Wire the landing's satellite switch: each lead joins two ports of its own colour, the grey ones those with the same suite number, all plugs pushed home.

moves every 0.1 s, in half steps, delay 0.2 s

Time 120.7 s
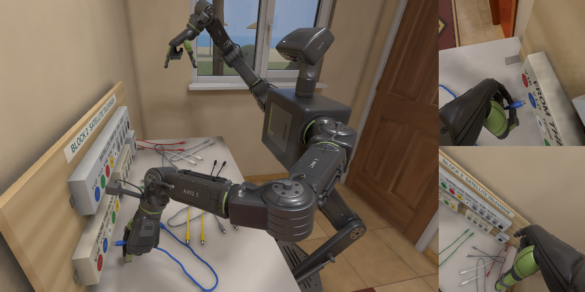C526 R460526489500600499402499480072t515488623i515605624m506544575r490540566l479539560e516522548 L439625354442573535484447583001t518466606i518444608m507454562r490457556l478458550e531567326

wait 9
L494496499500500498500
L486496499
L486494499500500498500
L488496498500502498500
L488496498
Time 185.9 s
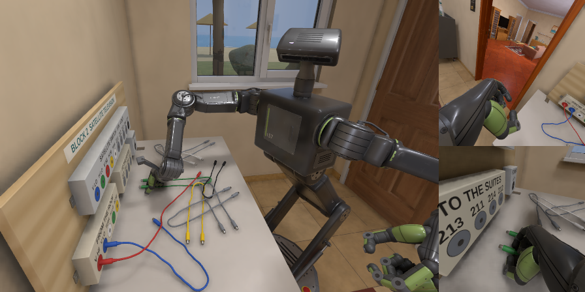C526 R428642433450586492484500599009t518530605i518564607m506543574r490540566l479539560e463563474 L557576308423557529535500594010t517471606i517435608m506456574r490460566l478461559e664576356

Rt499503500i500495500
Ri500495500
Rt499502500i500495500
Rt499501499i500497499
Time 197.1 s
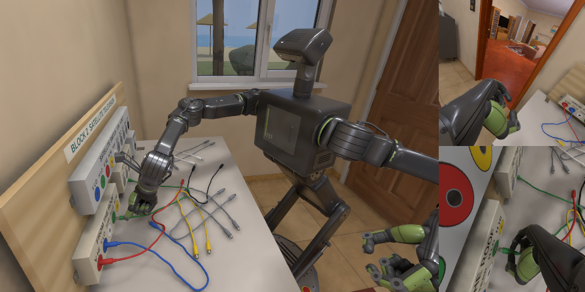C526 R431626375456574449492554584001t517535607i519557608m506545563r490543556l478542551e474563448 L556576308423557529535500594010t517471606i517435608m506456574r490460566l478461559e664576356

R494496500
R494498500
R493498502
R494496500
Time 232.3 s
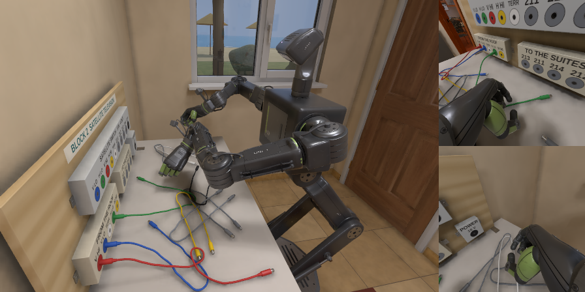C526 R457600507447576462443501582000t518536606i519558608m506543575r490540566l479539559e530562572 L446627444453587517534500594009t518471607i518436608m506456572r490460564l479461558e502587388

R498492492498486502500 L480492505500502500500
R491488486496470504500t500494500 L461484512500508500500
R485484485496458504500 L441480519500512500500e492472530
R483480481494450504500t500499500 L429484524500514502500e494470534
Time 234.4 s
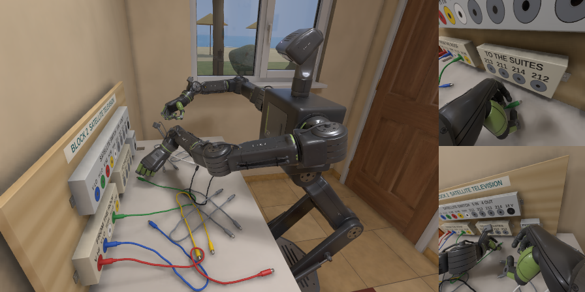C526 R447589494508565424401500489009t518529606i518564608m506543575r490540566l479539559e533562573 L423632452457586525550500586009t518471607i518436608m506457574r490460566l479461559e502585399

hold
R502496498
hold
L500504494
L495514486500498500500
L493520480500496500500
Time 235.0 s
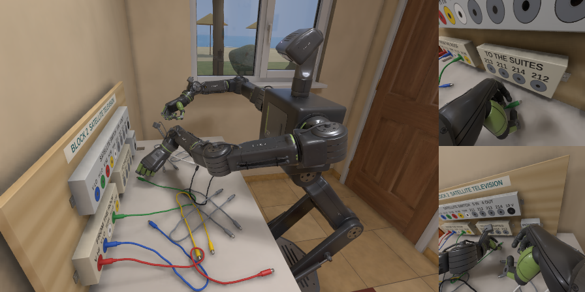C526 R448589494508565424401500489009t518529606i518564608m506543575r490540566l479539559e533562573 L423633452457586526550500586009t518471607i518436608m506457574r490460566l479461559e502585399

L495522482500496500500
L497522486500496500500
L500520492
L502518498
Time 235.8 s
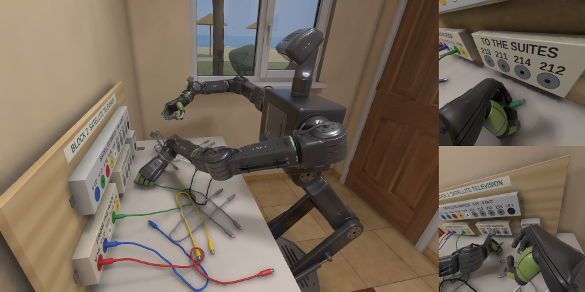C526 R448588494508565424401500489009t518529606i518564608m506543575r490540566l479539559e533562573 L421642448456586524548500588009t518471606i518436608m506457574r491460566l479461559e503589400

Li500499500
Lt499495500i500505500
hold
hold
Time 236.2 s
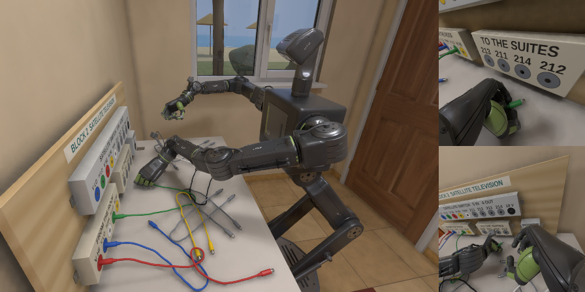C526 R448588494508565424401500489009t518529606i518564608m506543575r490540566l479539559e533562573 L421642448456586524548500588009t518470606i518436608m506457574r491460566l479461559e503589400

Li501505500
Li501505500
Lt500502500i500501500
Lt500494497i501507497m500500499r500500499l500500499
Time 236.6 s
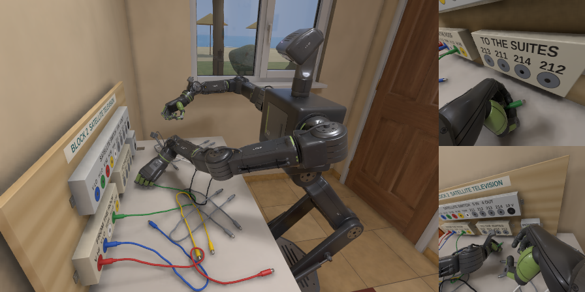C526 R448589494508565424401500489009t518529606i518564608m506543575r490540566l479539559e533562573 L421642449456586524548500588002t518466606i519442608m506457574r491460566l479461559e503589401

Lt501487493i502513492m500500497r500500497l500500497
Lt502481490i504517489l501500497
Lm500500497r500500497
Lm500500497r500500497l501499498
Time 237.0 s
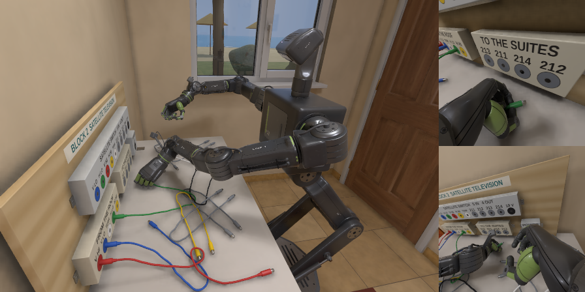C526 R448589494508565424401500489009t518529606i518564608m506543575r490540566l479539559e533562573 L421642448456586524548500588001t518466606i522443608m506456572r491460564l479460557e503590401

Lm500500497l500500498
Lm500500497r500500497l500500498
Lm500500497r500500497l500500498
hold
L506486500m500500497r499499498l500499498
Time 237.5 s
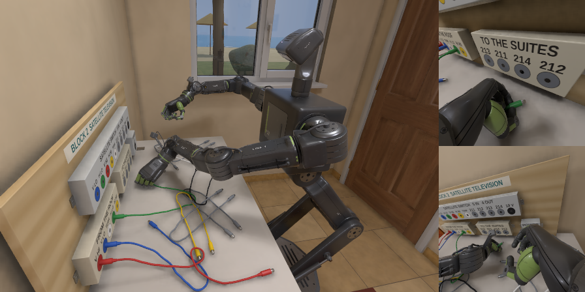C526 R448588494508565424401500489009t518529606i518564608m506543575r490540566l479539559e533562573 L421642449456586524548500588000t518465606i519443607m507456567r491460560l479460554e503589401

L508460502500502500500e491478490
L523440513500512500500t501485491i503515491m500500497r500499498l500499498e487468473
L548436530500526500500t501489494i502511494m500499498r500499498
L566438541500534500500t501492496i502509496m500499498
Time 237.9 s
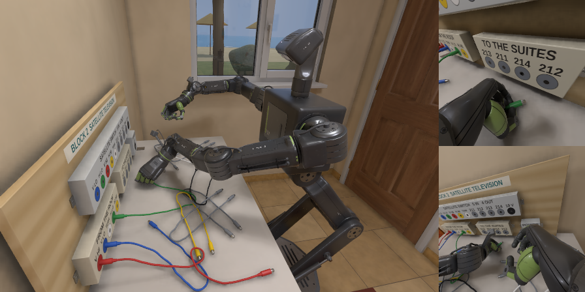C526 R447589494508565424401500489009t518529606i518564608m506543575r490540566l479539559e533562573 L422637449456586525549500587000t518465606i519443607m507456565r490459558l479459552e502586397

L572440546500538500500t501490495i502510494m500499499r499499499l500499499
L575444548500542500500t501488494i502512493r500498499
L579452548500544500500t502486492i503514491e496480470
L582462546500544500500t502484491i502515490e497480474
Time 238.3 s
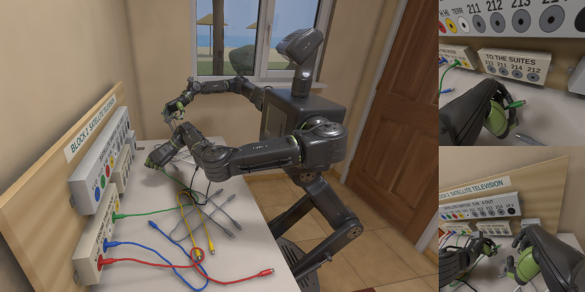C526 R448588494508565424401500489009t518529606i518564608m506543575r490540566l479539559e533562573 L436624459464587535570500571001t518465606i519443608m507455562r490459556l478458551e500582387

L586474542500544498500t503482489i499516489e499488478
L580486534500538498500e501496482
L565492525502532500500i503516490r499500500e501498486
L549500518502524500500t503484491i502515491
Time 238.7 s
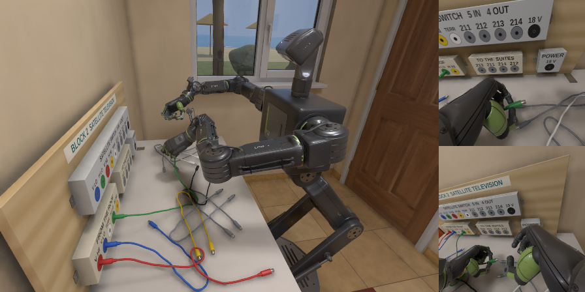C526 R448589494508565424401500489009t518529606i518564608m506543575r490540566l479539559e533562573 L455617469478587544590500544000t517465606i519444607m507455562r490457555l478458550e500579382

L535502510500516500500t503489494i502511494r499499500
L530502508500514500500t503493496i501507496
L537504510500518500500
L553512515500524498500t502492496
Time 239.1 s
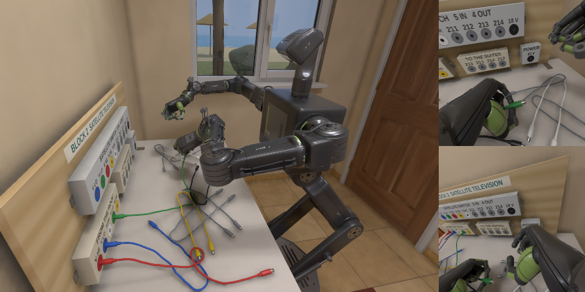C526 R448589494508565424401500489009t518529606i518564608m506543575r490540566l479539559e533562573 L465617473485587548596501529001t517465606i521444608m507455562r490457555l478458550e501580379

L571522524500534498500e504512494
L577536526500538500500e506518494
L573550524502534500500e508528498
L557560521502526500500e508532502
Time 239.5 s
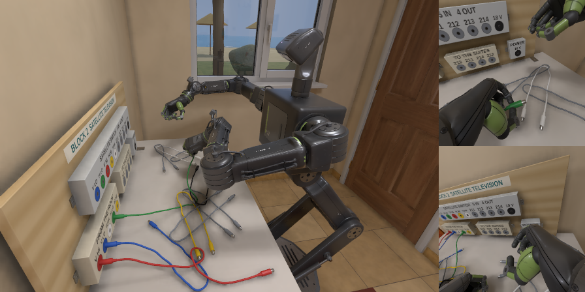C526 R448588494508565424401500489009t518529606i518564608m506543575r490540566l479539559e533562573 L480623478498587550600500504001t518466606i520444608m507455562r489456556l478458550e502583378

L537560514500518500500
L520554507500510500500
L510546501500504500500
L504532498
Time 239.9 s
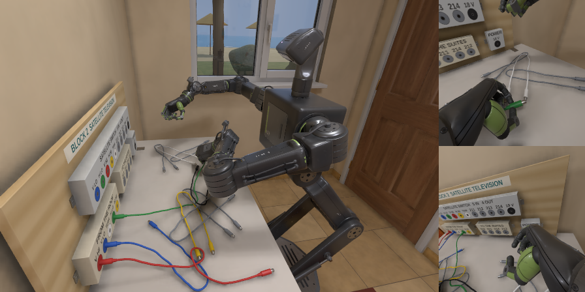C526 R448589494508565424401500489009t518529606i518564608m506543575r490540566l479539559e533562573 L489634482505587550599500490001t518466606i520444608m507455562r489456556l478458550e504590378

L504514498
hold
hold
Lt501494497i500506497
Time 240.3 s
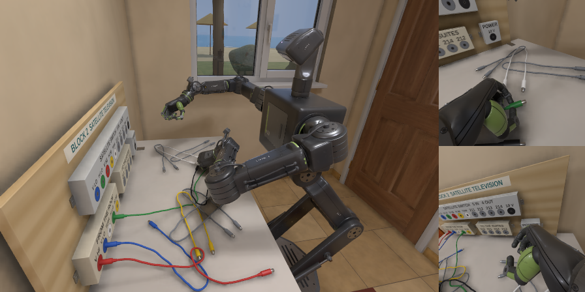C526 R448588494508565424401500489009t518529606i518564608m506543575r490540566l479539559e533562573 L490640482505587550599500489001t518466606i520444608m507455562r489456556l478458550e505593378

Lt500498499i500502499
Lt500501500i500499500
Lt500504500i500497500
Lt500506501i500495499
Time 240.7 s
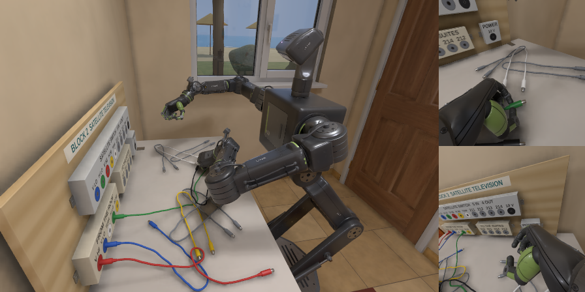C526 R448589494508565424401500489009t518529606i518564608m506543575r490540566l479539559e533562573 L490640482505587550599500489002t518466606i519443608m507455562r489456556l478458550e505593378

Lt500506500i499493499m500501505r500502504l500502504
Lt500502500i499495500m500501506r501503506l500501503
Lm500499507r500502507l501502506
L502494498m500500506r500501505l501501502
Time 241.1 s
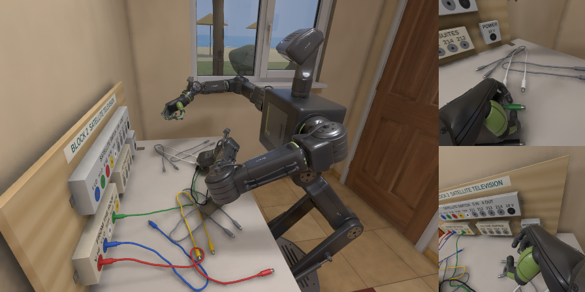C526 R448589494508565424401500489009t518529606i518564608m506543575r490540566l479539559e533562573 L490640482505587550599500489011t518472607i518437607m507456565r490458557l478459552e505593378

L502476498t500499500m500500505r500500504l501502504
L500456498m500501504e488470503
L502442498r500500502e486462503
L502438500l500500502e488464503
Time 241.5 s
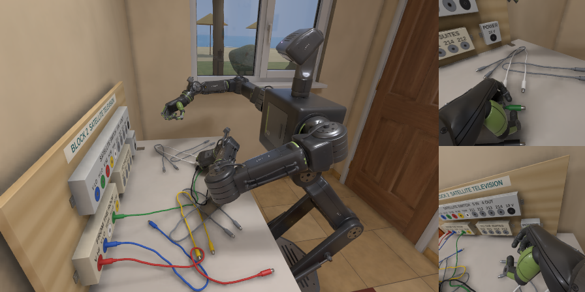C526 R448589494508565424401500489009t518529606i518564608m506543575r490540566l479539559e533562573 L490636482505587550599500489010t518471606i518435608m507456573r490459565l479461557e504590378

L502444500e490468503
L502452500r500500501e492474502
L502472498e496486502
Le498494502
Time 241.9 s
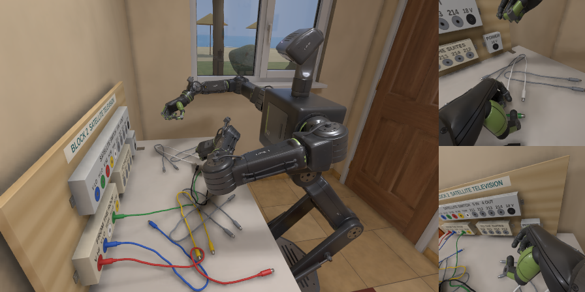C526 R448588494508565424401500489009t518529606i518564608m506543575r490540566l479539559e533562573 L490625482505587550599500489010t518471606i518435608m507456574r490459566l478461559e502583378

L502498498
hold
R504496502 L504496496500502500500
R515492519498508500500 L507490474500504500500
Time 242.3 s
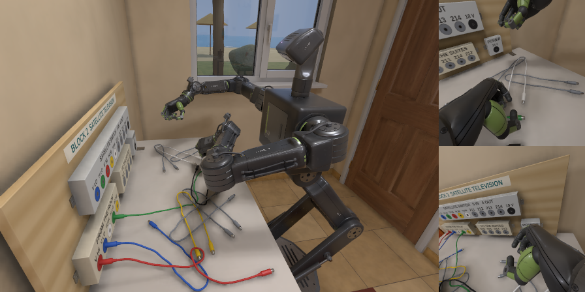C526 R448589494508565424401500489009t518529606i518564608m506543575r490540566l479539559e533562573 L490623482505587550599500489010t518471606i518435608m507456574r490459566l478461559e501582378

R526486539496516500500 L511484445498508500500
R539478556496524500500 L518478423498512502500
R545474566496528500500e589538513 L519478407498514502500e527472404
R548474572496530500500e590544505 L521480401496514500500e535464396
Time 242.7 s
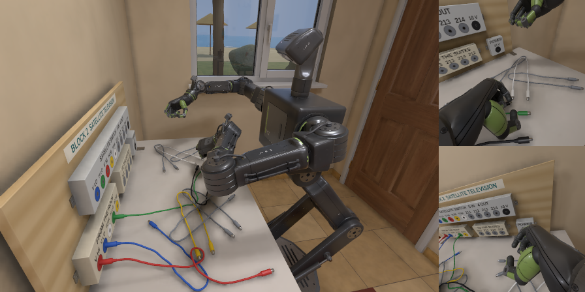C526 R452586502499563422400500501009t518529606i518564608m506543575r490540566l479539559e544566575 L492620471508587548599500483010t518471606i518435608m507456574r490459566l478461559e504580366

R548476576496532500500e590542499 L521482399496514500500e549466395
R546476578496532500500e588538493 L519486399496514500500e561468395
R546474576496530500500 L519488399496514500500e571464398
R546478570496530500500 L521492399496516500500
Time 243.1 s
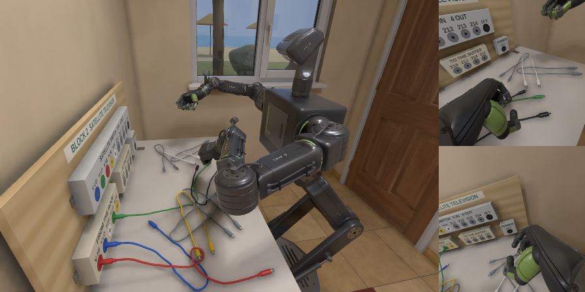C526 R461581519479560423403499525009t518529606i518564608m506543575r490540566l479539559e564575576 L496617449512589545596501473010t518471606i518435608m507456574r490459566l478461559e514573343

R541480564496528500500 L521494399496516500500
R533482552498522500500 L519494397496514500500
R524486539498516502500 L519494397496514500500
R511492521 L519496397496516500500
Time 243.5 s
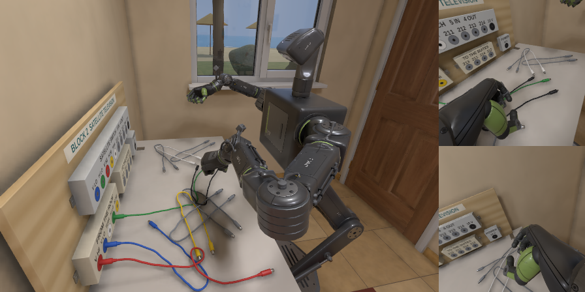C526 R470577534463558427411500545009t518529606i518564608m506543575r490540566l479539559e578580572 L500615426516590541593500463010t518471606i518435608m507456574r490459566l478461559e535566323

R502496506500502500500 L519496397498516500500
L517496397498514502500
L519496397496516502500
L519496399496516500500
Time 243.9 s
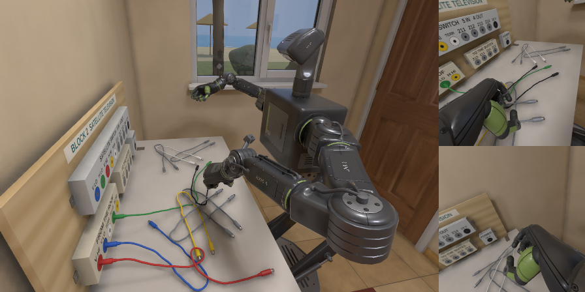C526 R471576537460557428412500548009t518529606i518564608m506543575r490540566l479539559e581581571 L504614404519591537588501453010t518471606i518435608m507456574r490459566l478461559e561563312

L519494399496516500500
L519496403496516502500
L517496411496514502500
L512496425498512500500
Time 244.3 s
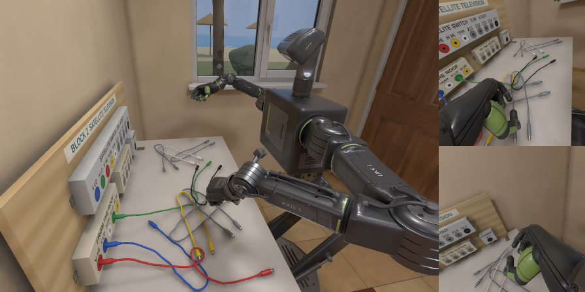C526 R471576537460557428412500548009t518529606i518564608m506543575r490540566l479539559e581581571 L509614381521592532583501444010t518471606i518435608m507456574r490459566l478461559e581564310

L509498443498510500500
L504500470
hold
hold
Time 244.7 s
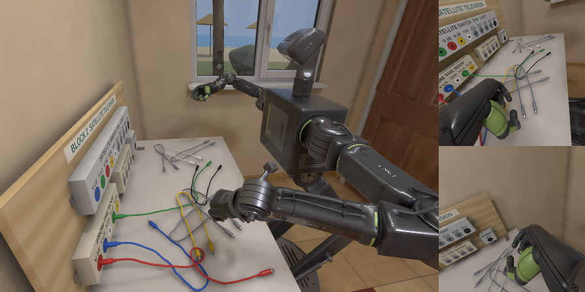C526 R471576537460557428412500548009t518529606i518564608m506543575r490540566l479539559e581581571 L511613369523593530579500438010t518471606i518435608m507456574r490459566l478461559e588564311

hold
hold
hold
R496500500 L496500500
R494500500 L494502500
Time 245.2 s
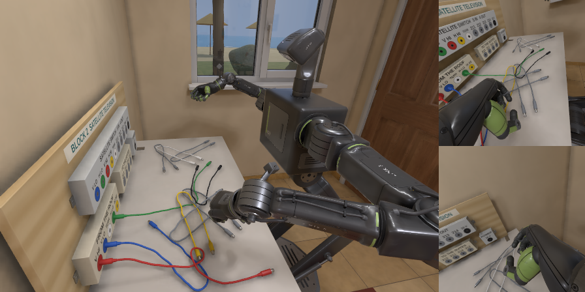C526 R471576537460557428412500548009t518529606i518564608m506543575r490540566l479539559e581581571 L511613369523593529579500438010t518471606i518435608m507456574r490459566l478461559e588564311

hold
hold
hold
hold
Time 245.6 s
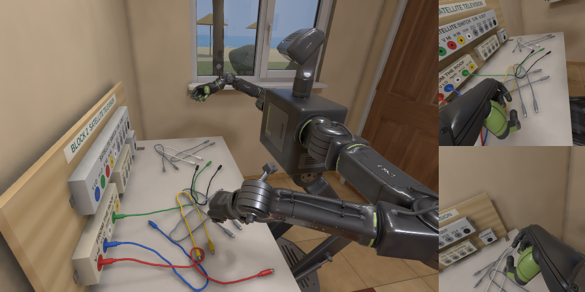C526 R471576537460557428412500548009t518529606i518564608m506543575r490540566l479539559e580581571 L510614369523593529579500438010t518471606i518435608m507456574r490459566l478461559e587564311

B498495500
B494484500
B490470500
B486459500
B482451500
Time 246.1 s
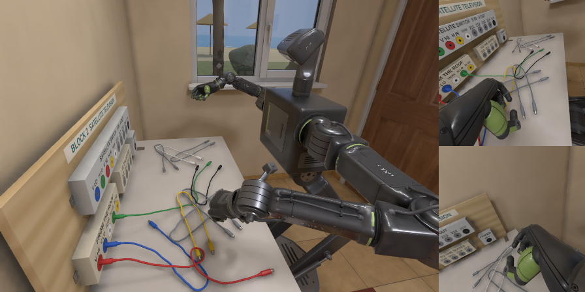C526 R472575542461558429412499548009t518529606i518564608m506543575r490540566l479539559e581581578 L511614374523592530579500438010t518471606i518435608m507456574r490459566l478461559e588564318

B480446500
B480446500
B482449500
B484456500
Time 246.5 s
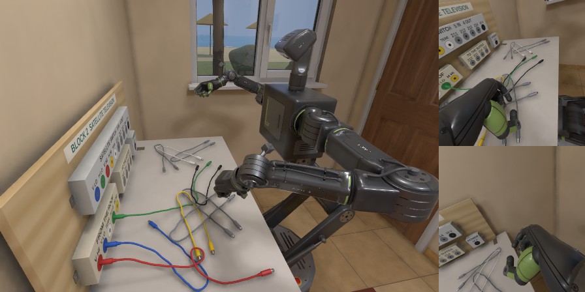C526 R476576569460557428412500548009t518529606i518564608m506543575r490540566l479539559e585581602 L515613401523593529579500438010t518471606i518435608m507456574r490459566l478461559e592564342

B488465499
B492476499
B496489500
hold
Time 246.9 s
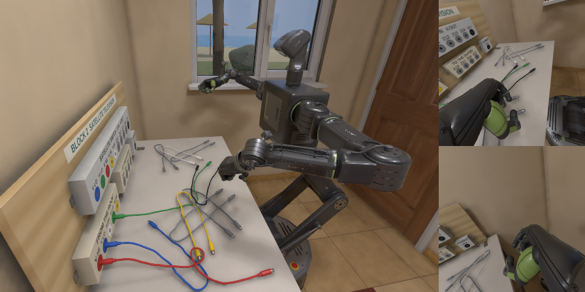C526 R478576586460557428412500548009t518529606i518564608m506543575r490540566l479539559e587580620 L518613418523593529579500438010t518471606i518435608m507456574r490459566l478461559e594564359

hold
hold
hold
hold
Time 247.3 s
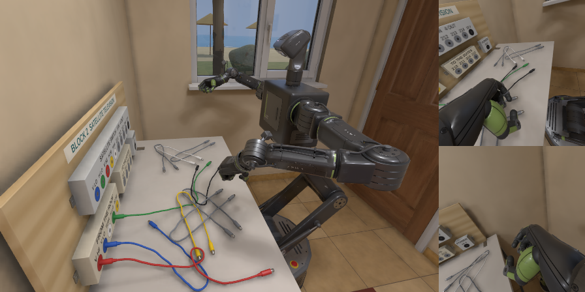C526 R478575584460558428412499548009t518529606i518564608m506543575r490540566l479539559e588580620 L518614417523593530579500438010t518471606i518435608m507456574r490459566l478461559e594564359

hold
hold
hold
L498522496
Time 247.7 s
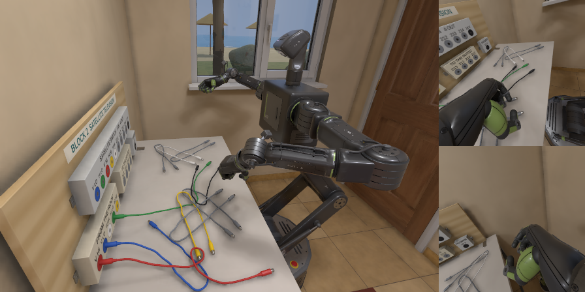C526 R478576586460557428412500548009t518529606i518564608m506543575r490540566l479539559e588581620 L518614418523593529579500438010t518471606i518435608m507456574r490459566l478461559e594564359

L496546496
L496562498
L496566498
L498558496
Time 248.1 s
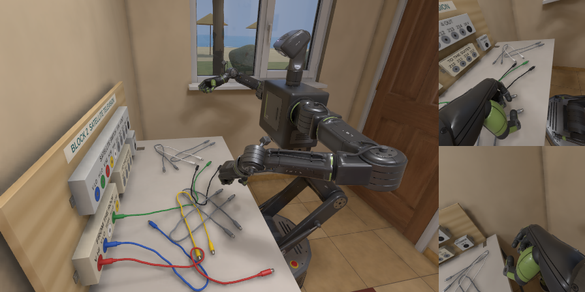C526 R478576585460557428412500548009t518529606i518564608m506543575r490540566l479539559e588581620 L517622417523593530579500438010t518471606i518435608m507456574r490459566l478461559e593565359

L500546498
L500524500
hold
hold
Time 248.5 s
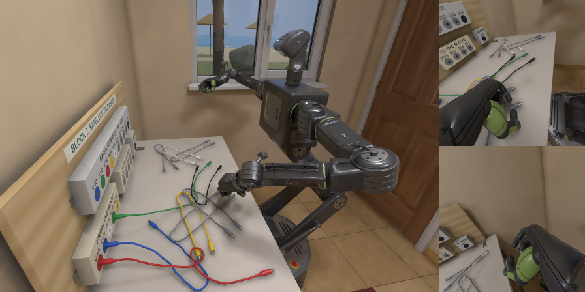C526 R478576585460557428412500548009t518529606i518564608m506543575r490540566l479539559e588581620 L517632417523593530579500438010t518471606i518435608m507456574r490459566l478461559e590566359

L498500498
L498500498
L494506500
L488516503
L484524501500502500500
L482526501
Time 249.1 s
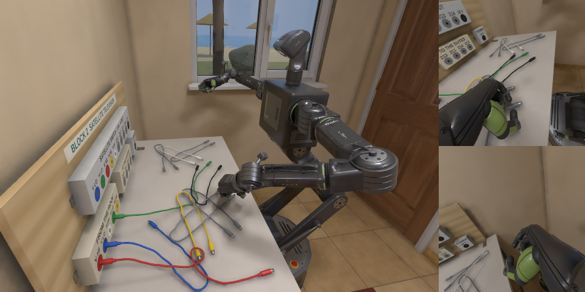C526 R478576585460557428412500548009t518529606i518564608m506543575r490540566l479539559e588581620 L516633417523593530579500438010t518471606i518435608m507456574r490459566l478461559e588567359

L486526501500502500500
L494524500
L500520500
L500520498
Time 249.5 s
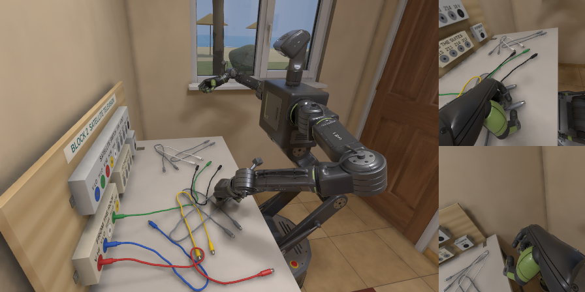C526 R478576585460557428412500548009t518529606i518564608m506543575r490540566l479539559e588581620 L513639418524593529578500437010t518471606i518435608m507456574r490459566l478461559e584569359

L500514498
L500506500
hold
Lt499495500i500505500
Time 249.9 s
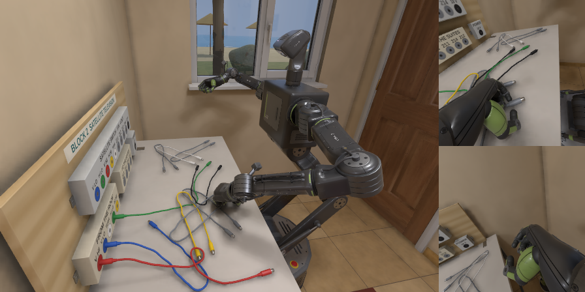C526 R478576585460557428412500548009t518529606i518564608m506543575r490540566l479539559e588581620 L513643418523593529578500437010t518471606i518435608m507456574r490459566l478461559e583569359

hold
hold
Li501505500
hold
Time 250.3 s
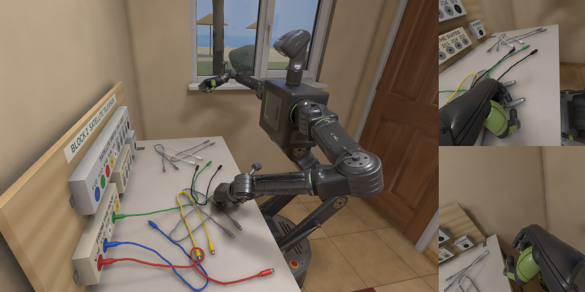C526 R478576586460557428412500548009t518529606i518564608m506543575r490540566l479539559e588581620 L513643418523593529578500437004t518467606i518439607m507456574r490459566l478461559e583569359

Lt500502500i500500501
Lt501496497i501505497m500500499r500500498l500499499
Lt501489494i502511493m500500497r500500497l501500497
Lt502483491i503515490
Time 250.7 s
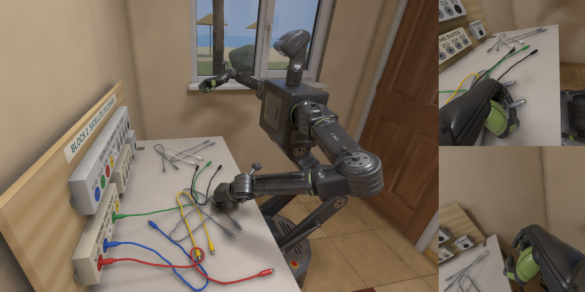C526 R478576586460557428412500548009t518529606i518564608m506543575r490540566l479539559e588581620 L513643418523593529578500437003t518467606i519442608m507456574r490459566l478461559e583569359

Lt501487494i502512493m500500497r500500497l501499497
Lt502485493i503514493m500500497r500500497l501499497
Lt501486494i502513494m500500497
Lt502485492i502515492m500500497r500500497l500500498
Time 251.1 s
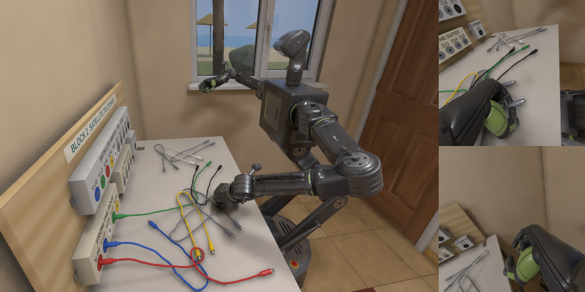C526 R478576585460557428412500548009t518529606i518564608m506543575r490540566l479539559e588581620 L513643418523593529578500437000t518465605i520443606m507456570r490459563l479460556e583569359

Lt502484491i503515491m500500497l500500498
Lm500500497r500499497l500500498
L498488498500498500500m500500497r500499497l500499498
L496462500500494498500m500500497
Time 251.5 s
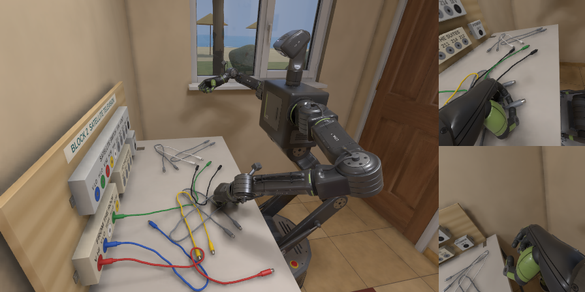C526 R478576586460557428412500548009t518529606i518564608m506543575r490540566l479539559e588581620 L513643418523593529578500437000t518465605i519443607m507456567r490460559l479460553e583569359

L488442501500482498500t501488494i502512494m500499498r500499498l500499499
L478438501500464496500t501492496i501508496m500499498l500499499
L470440502502452496500t501494497i501506497
L466444502502448496500t501492496i502508495r499499499
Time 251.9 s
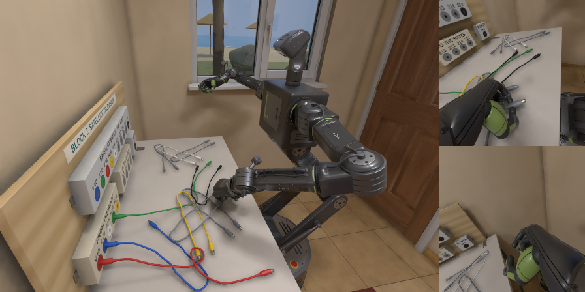C526 R478576585460557428412500548009t518529606i518564608m506543575r490540566l479539559e588581620 L511634418521593531584499445000t518465605i519443607m507456563r490458557l478459551e587567359

L462452502502446494500i502508496
L458460502504446494500
L454470502504446494500t501490495i501509494
L448478503504446496500t501491496i500509495e460492498
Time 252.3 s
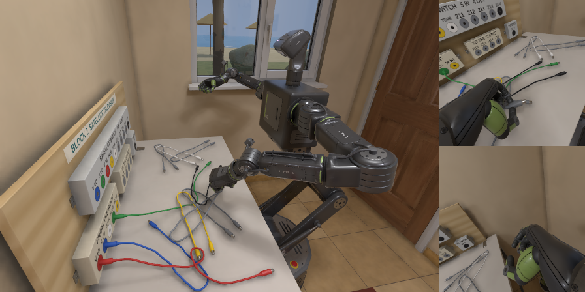C526 R478576585460557428412500548009t518529606i518564608m506543575r490540566l479539559e588581620 L504623419511592539598496482001t518465605i520443608m507455562r490457556l478458551e588566359

L444484505504446496500i501510494
L440490503504446496500t501492497i501508496
L438496503504444498500
L438498505504444498500t501493497i501507497
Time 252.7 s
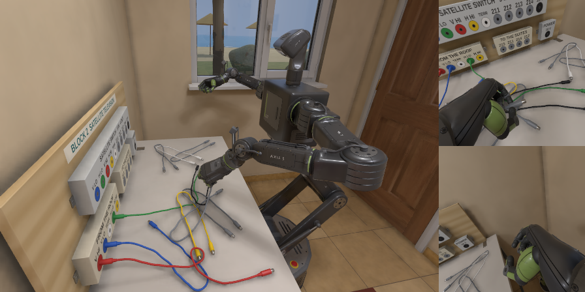C526 R478576585460557428412500548009t518529606i518564608m506543575r490540566l479539559e588580620 L492618420498590543597492522001t518465605i519443607m507455562r490457556l478458551e577565359

L438498505504446498500t502491495i502509495e419498516
L436500505506446500500t501493497i501507496e415494524
L436500505506446500500e414502533
L438498505504446500500t501493497e414504537
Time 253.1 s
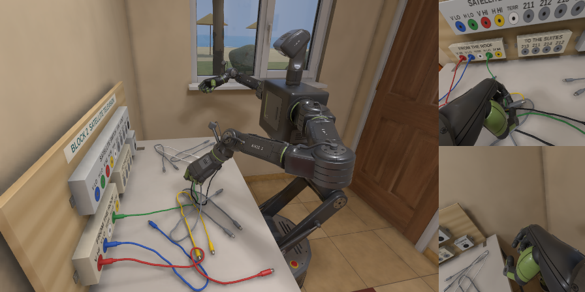C526 R478576585460557428412500548009t518529606i518564608m506543575r490540566l479539559e588581620 L477618421481589541580490559001t518465606i519443608m507455562r490457556l478458551e560565363

L438500505504446500500
L438500505506446500500
L438500505506446502500
L438500505504446502500
